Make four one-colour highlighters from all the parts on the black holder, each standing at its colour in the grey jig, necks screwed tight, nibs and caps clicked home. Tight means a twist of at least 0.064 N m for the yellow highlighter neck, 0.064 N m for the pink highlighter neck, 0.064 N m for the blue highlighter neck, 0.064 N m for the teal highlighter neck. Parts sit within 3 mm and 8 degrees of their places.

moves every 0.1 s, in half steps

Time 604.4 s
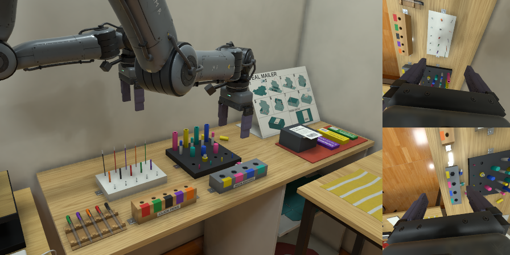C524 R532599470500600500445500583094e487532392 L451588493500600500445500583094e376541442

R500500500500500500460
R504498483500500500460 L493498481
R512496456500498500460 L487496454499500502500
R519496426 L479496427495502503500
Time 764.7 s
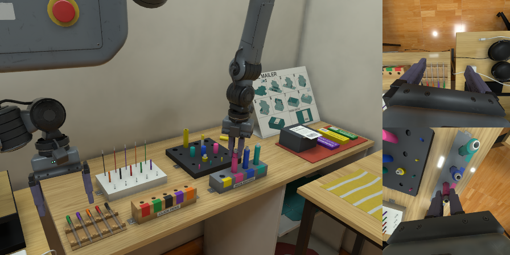C524 R538628483501600500589499454019e548484475 L430615393515597481408507463094e357568341

R500500500500610500500
R498500500500610500500
R498500500500608500500
R498500500502608500500
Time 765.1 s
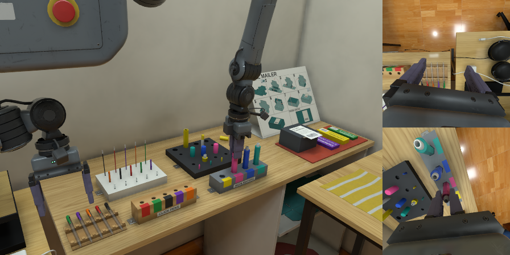C524 R538628483501600499526499403019e550484473 L430615393515597481408507463094e357568341

R498500500502610500500
R500500500500610502500
R500500500500608502500
R500500502502608500500
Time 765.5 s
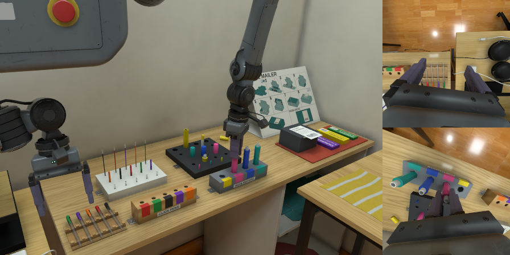C524 R538628483500600500446500416019e551485472 L430615393515597481408507463094e357568341

R499500502502610500500
R499500502500610500500
R500500502500608500500
R500500500502608500500
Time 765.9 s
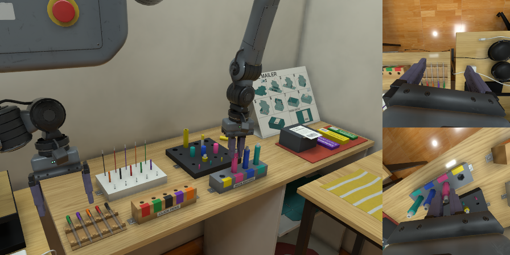C524 R538628483500600499401500483019e551485471 L430615393515597481408507463094e357568341

R500500500502610500500
R500500502500610500500
R500500502500602500510
R500500500500562500500
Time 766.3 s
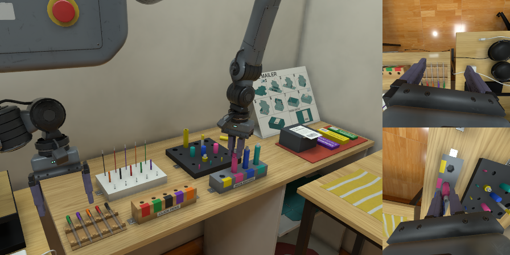C524 R538628483500600500418500557019e552485470 L430615393515597481408507463094e357568341

hold
R500500500500502500500
hold
hold
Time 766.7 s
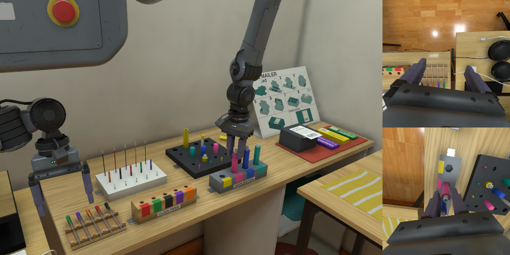C524 R538628483500600500420500559029e552485470 L430615393515597481408507463094e357568341

R500500500500492500500
R500500500500454500500
R500500500500414500500
R502500500500396500500e494498510
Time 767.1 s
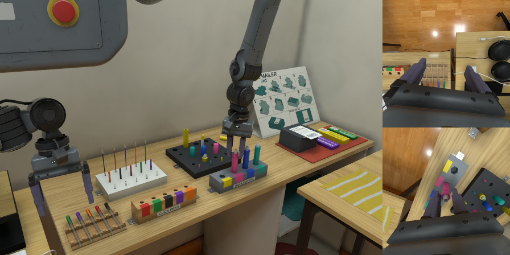C524 R538628483500600500402500519029e552485470 L430615393515597481408507463094e357568341

R502500500500390500500
R500500500500390500500
R498500500500392500500
R500500500500392500500
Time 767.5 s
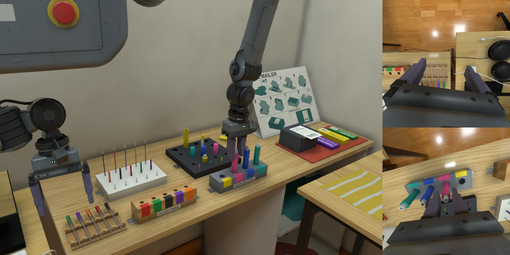C524 R538628483500600500420500440029e551485471 L430615393515597481408507463094e357569341

R500500500500390500500
R500500500500390500500
R500500500500392500500
R502500500500392500500
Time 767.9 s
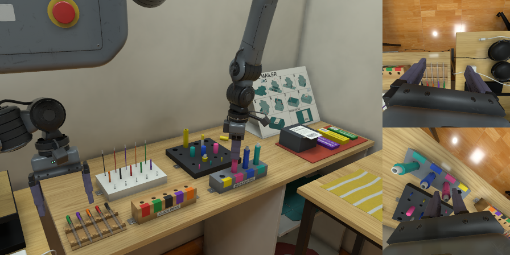C524 R538628483500600500480500402029e550485472 L430615393515597481408507463094e357569341

R500500500500390500500
R500500500500390500500
R500500500500392500500e493498512
R500500500500392500500
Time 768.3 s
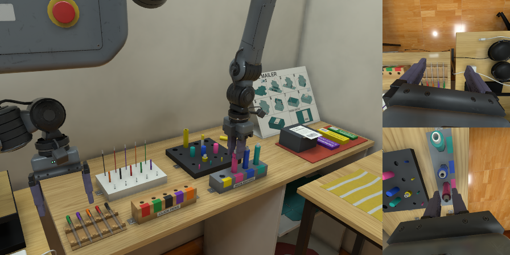C524 R538628483500600500567500426029e549484474 L430615393515597481408507463094e357569341

R500500500500390500500
R498500500500390500500
R500500500498392500500
R500500500498392500500
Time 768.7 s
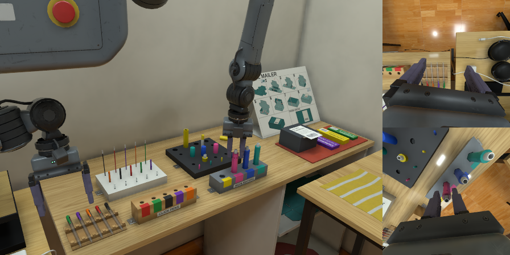C524 R538628483500600499600500500029e548484476 L430615393515597481408507463094e357569341

R500500500500392500500
R500500500500392500500e488496517
R500500500500390500500
R500500500500390500500
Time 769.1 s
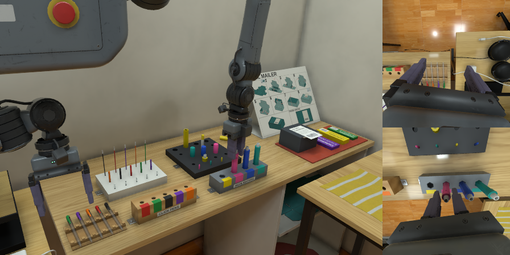C524 R538628483501600500567500574029e546483479 L430615393515597481408507463094e357569341

R500500500500400502482
R500500498498438500500
R500500502500478500500
hold
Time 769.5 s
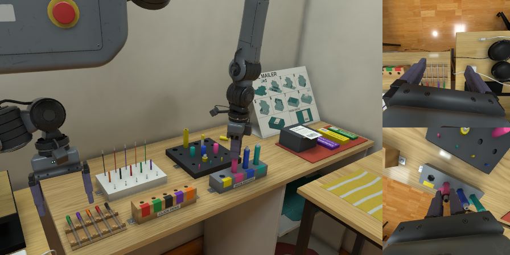C524 R538628483500600500534500594019e544483481 L430615393515597481408507463094e357569341

R500500500
hold
hold
hold
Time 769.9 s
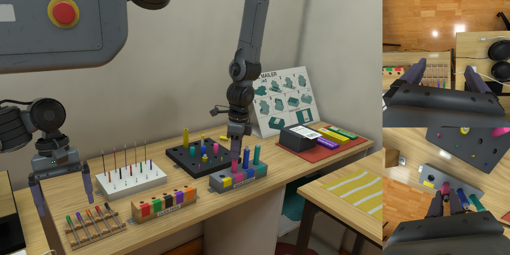C524 R538628483500600500535500594019e545483481 L430615393515597481408507463094e357569341

hold
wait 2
R500500500500546500500
R500500500500592500500
R500500500500608500500
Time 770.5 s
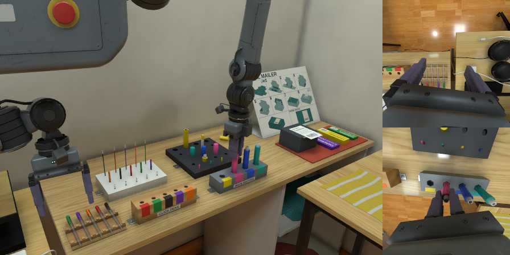C524 R538628483500600499572500570019e546483479 L430615393515597481408507463094e357569341

R500500500502608500500
R500500500502608500500
R500500500500608500500
R500500500500610500500
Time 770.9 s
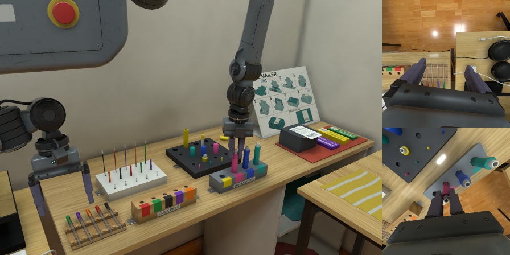C524 R538628483500600500600500494019e548484476 L430615393515597481408507463094e357569341

R500500500500610500500
R500500500500608500500e501502498
R500500500500608500500
R498500500500610500500
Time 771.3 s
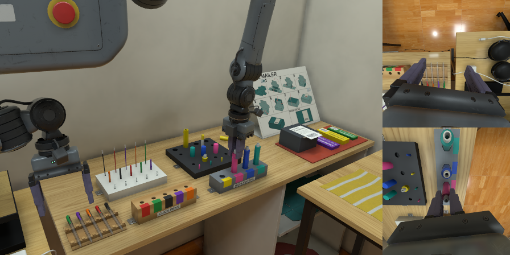C524 R538628483500600500571500429019e549484475 L430615393515597481408507463094e357569341

R498500500500610500500
R498500500500608500500
R500500500500608500500
R500500500500610500500
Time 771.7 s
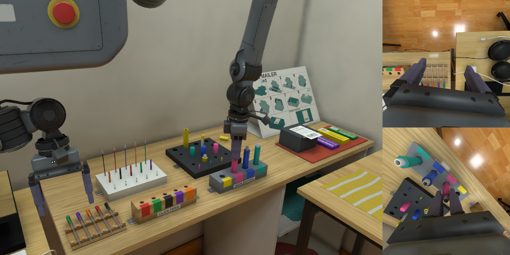C524 R538628483500600500495500400019e550485473 L430615393515597481408507463094e357569341

R500500500500610500500
R500500500500608500500
R500500500500608500500
R500500500500610500500
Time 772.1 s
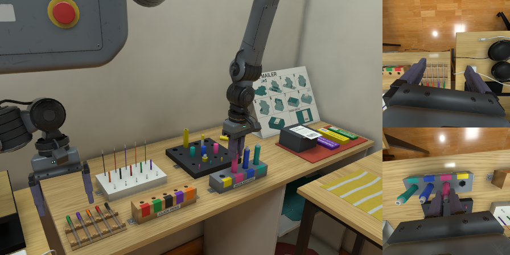C524 R538628483500600500416500445019e551485471 L430615393515597481408507463094e357569341

R498500500500610502500
R498500500500608502500
R498500500500608500500
R498500500500610500500
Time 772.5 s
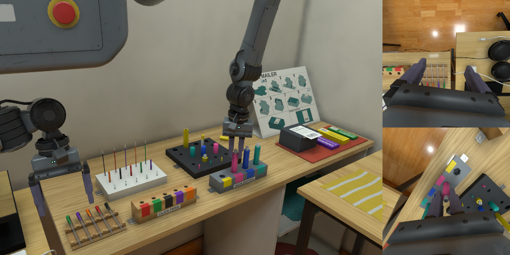C524 R538628483501600500401501515019e552485470 L430615393515597481408507463094e357569341

R498500500500602502510
R500500500500562502500
R500500500500522500500
hold
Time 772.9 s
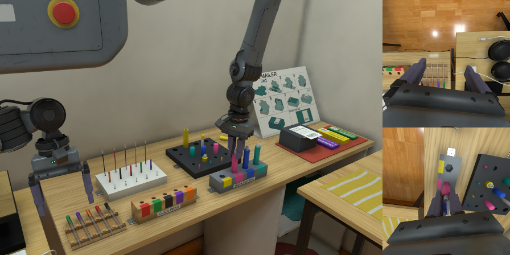C524 R538629483501600500420500560024e552486470 L430615393515597481408507463094e357569341

hold
hold
R500500500500492502500
R500500500500454500500
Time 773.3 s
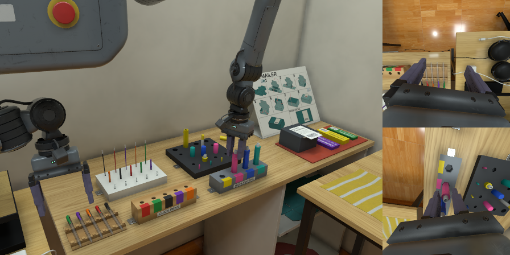C524 R538629483500600500416500554029e552486470 L430615393515597481408507463094e357569341

R500500500500412500500
R500500500500394500500
R502500500500392500500
R500500500500392500500
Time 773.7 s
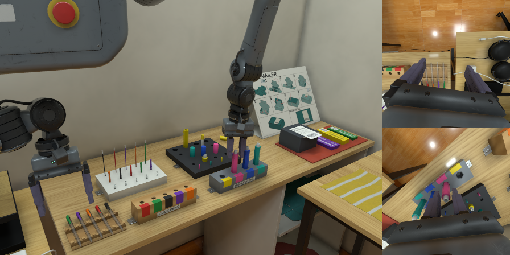C524 R538629483500600500403500478029e552485470 L430615393515597481408507463094e357569341

R500500502500392500500e494500510
R500500502500390500500
R500500500500390500500
R500500500500390500500
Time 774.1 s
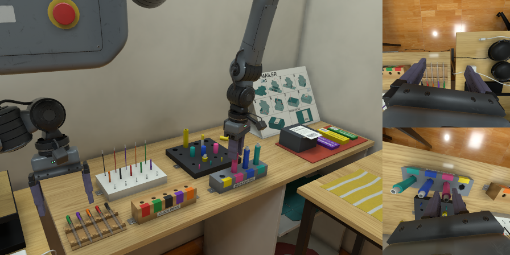C524 R538629483500600500451500413029e551485472 L430615393515597481408507463094e357569341

R500500500500392500500
R500500500500392500500
R500500500500390500500
R500500500500390500500
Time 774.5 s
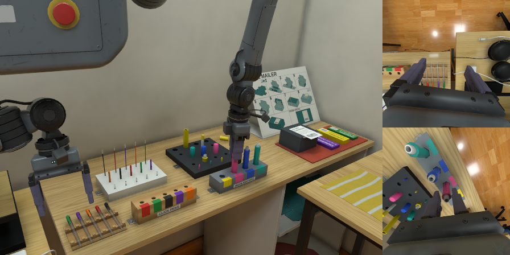C524 R538629483500600500532500405029e550485473 L430615393515597481408507463094e357569341

R500500500500392500500
R500500500500392500500
R498500500500390500500e491498514
R500500498500392500500
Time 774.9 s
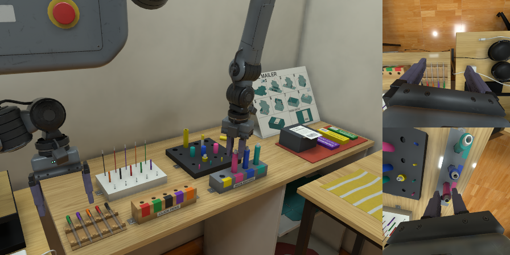C524 R538629483500600499592499460029e549484475 L430615393515597481408507463094e357569341

R500500500500392502500
R500500502500390502500
R502500500500390500500
R500500500500392500500
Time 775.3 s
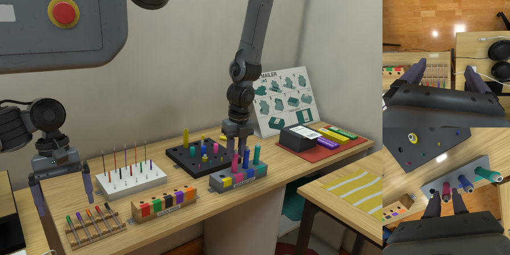C524 R538629483500600500591500541029e547484477 L430615393515597481408507463094e357569341

R500500500500392500500
R500500500500392500500
R500500500500398500482e488496517
R498500500500436502500
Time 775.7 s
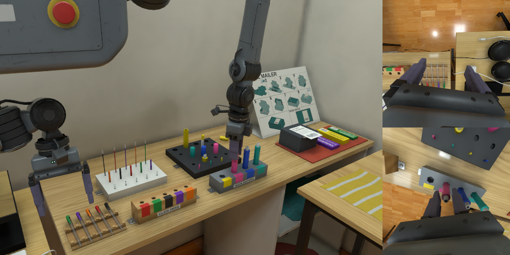C524 R538629483500600500538500593029e545483480 L430615393515597481408507463094e357569341

hold
R502500500500498500500
hold
hold
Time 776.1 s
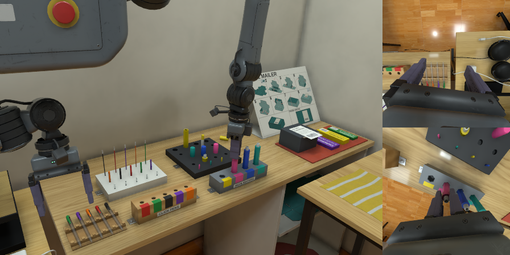C524 R538629483499600500534500594019e545483480 L430615393515597481408507463094e357569341

hold
hold
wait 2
R502500500500546498500
R501500498501592498500
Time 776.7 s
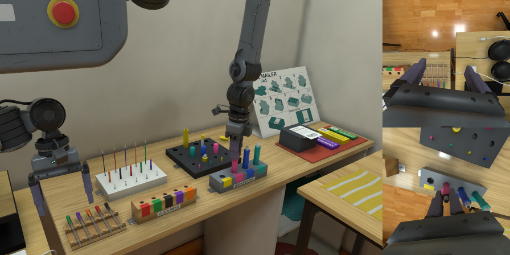C524 R538629483500600500547500588019e545483480 L430615393515597481408507463094e357569341

R501500498501608498500
R501500498500608500500
R502500500500608500500
R501500498500610500500
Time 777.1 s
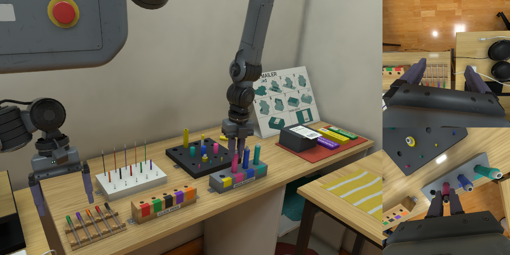C524 R538629483500600501599500515019e548484476 L430615394515597481408507463094e357569341

R500500498500610500500
R500500498498608500500
R500500498498608500500
R500500498500610500500
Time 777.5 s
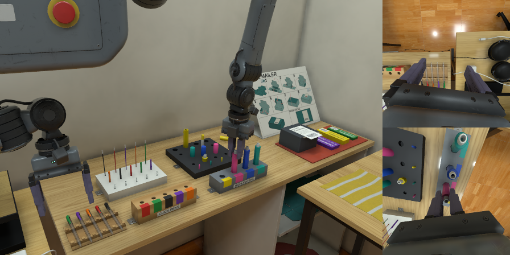C524 R538629483501600500577500437019e549485474 L430615394515597481408507463094e357569341

R500500498500610500500
R498500500500608500500
R498500500500608500500
R500500500500610502500
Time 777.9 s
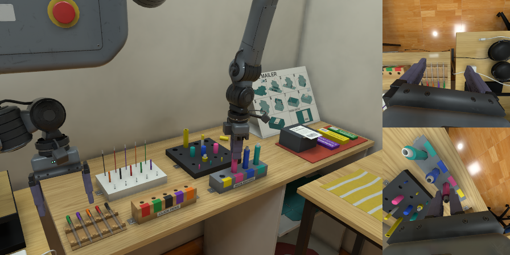C524 R538629483501600500505500400019e550485472 L430615393515597481408507463094e357569341

R500500500500610502500
R498500500500608500500
R498500500500608500500
R498500500502610501500
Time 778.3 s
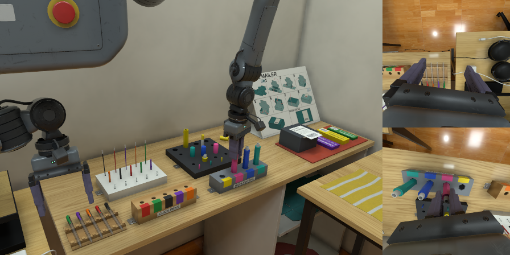C524 R538629482501600500430500429019e551485471 L430615393515597481408507463094e357569341

R500500502502610500500
R499500502500610500500
R499500502502610500500
R500500500502610500500
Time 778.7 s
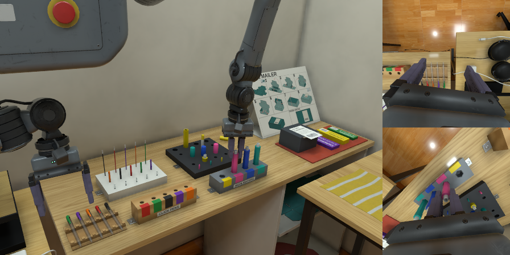C524 R538629483501600500400501494020e552486470 L430615394515597481408507463094e357569341

R501500498500610502500
R500500498500602502500
R500500500500564500500
hold
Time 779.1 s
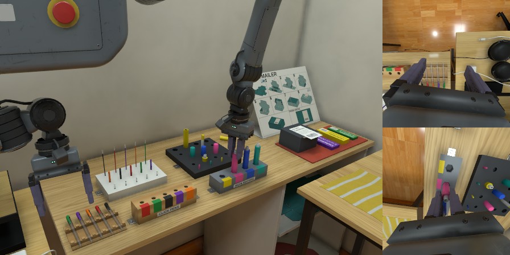C524 R538629483500600500419500559020e552486469 L430615393515597481408507463094e357569341

R500500500500504500500
hold
R500500500500502500513
hold
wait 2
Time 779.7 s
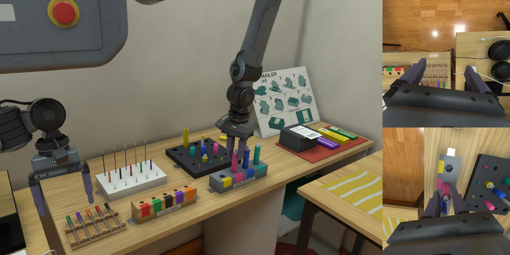C524 R538629483500600500420500560030e552486469 L430615393515597481408507463094e357569341

hold
hold
R500500500500450500496e496500507
R500500500500400500500
R500500500500386500500
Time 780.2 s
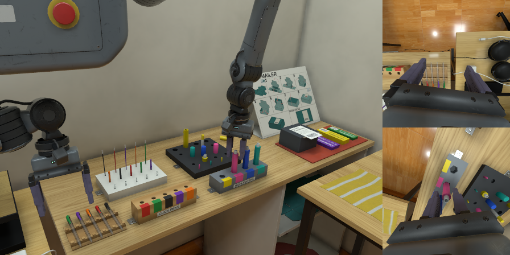C524 R538629483500600500404500527032e551486470 L430615393515597481408507463094e357569341

R499500502500386500500
R500500500500384498500
R500500500500384498500
R500500500500384500500
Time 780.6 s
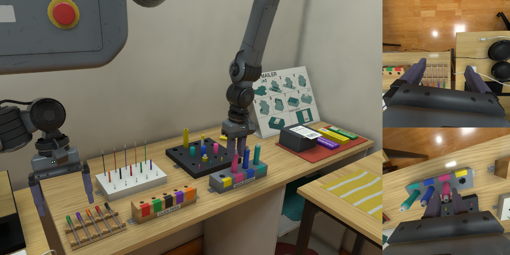C524 R538629483501600500418501443028e551486471 L430615393515597481408507463094e357569341

R500500500498384500500
R500500500498384500500
R500500500500384500500
R500500500500384500500
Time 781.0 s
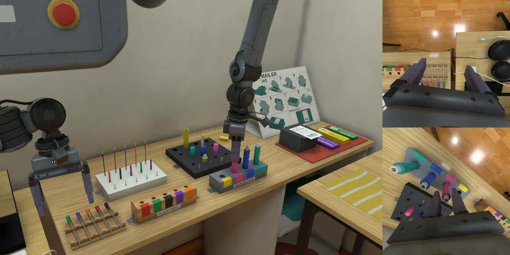C524 R538629483500600500482500402028e550485472 L430615393515597481408507463094e357569341

R502500500500384500500
R500500500500384500500e493498512
R500500500500392500483
R500500500500434500500
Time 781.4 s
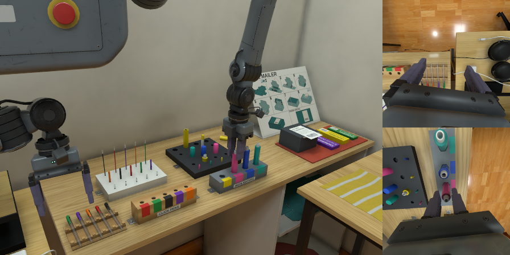C524 R538629483500600500571500430028e549485474 L430615393515597481408507463094e357569341

R500500500500478500500
R500500500500496500500
hold
hold
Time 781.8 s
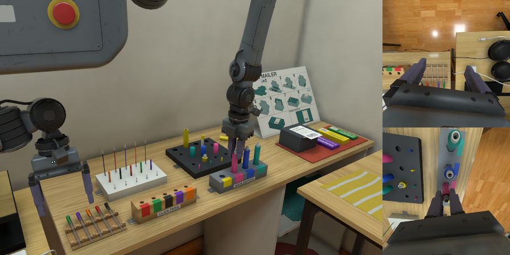C524 R538629483500600500578500437020e549485474 L430615393515597481408507463094e357569341

R500500500500508500500
R500500500500550500500
R500500500500594500500
R500500500500614500500
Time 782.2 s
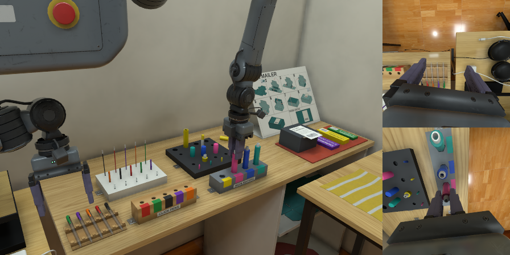C524 R538629483500600500550500414020e550485473 L430615393515597481408507463094e357569341

R500500500500616500500
R500500500500616500500
R500500500500618500500
R500500500500618500500
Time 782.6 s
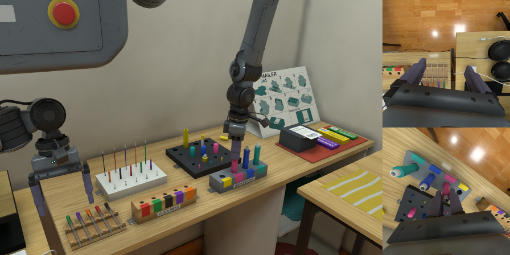C524 R538629483500600500465500406020e551485472 L430615393515597481408507463094e357569341

R500500500500616500500
R500500500500618500500
R500502500500618500500
R500502500500618500500
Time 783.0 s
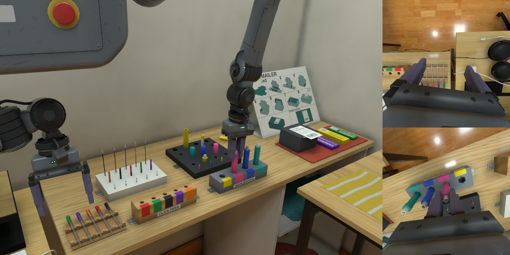C524 R538629483500600500405500468020e551486471 L430615393515597481408507463094e357569341

R500500500502616500500
R500500500500616500500
R500500500500610500500
R500500500500568500500
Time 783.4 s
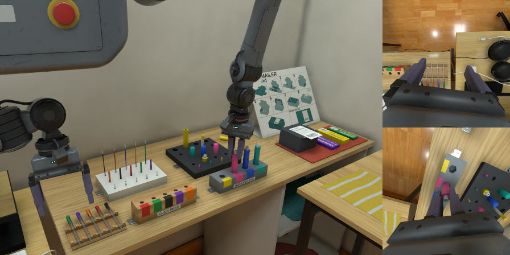C524 R538629483500600500409500542020e552486469 L430615393515597481408507463094e357569341

R500502500500524500500
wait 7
R500500500500500500513
hold
hold
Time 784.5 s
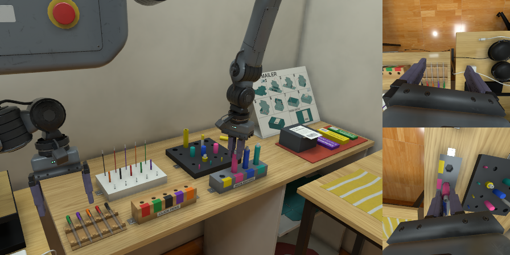C524 R538629483500600500419500559019e552486469 L430615393515597481408507463094e357569341

hold
hold
hold
hold
hold
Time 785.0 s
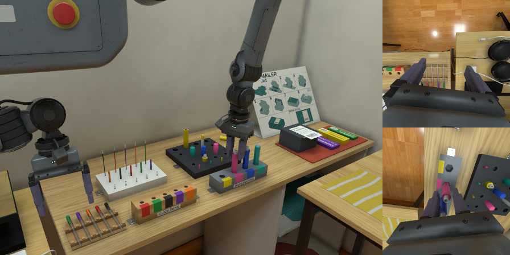C524 R538629483500600500420500559032e552486469 L430615393515597481408507463094e357569341

R500474500500500500494e492468510
R497448505500496500500e486444511
R488452529500476500500
R474472554500452500500
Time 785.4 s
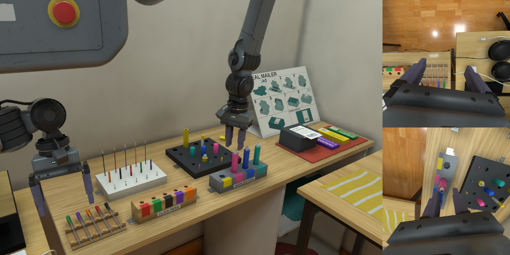C524 R536620487500600500413500549028e550478471 L430615393515597481408507463094e357569341

R462494575500442500500
R454514593500440500500
R454522599500440500500
R454524599500442498500
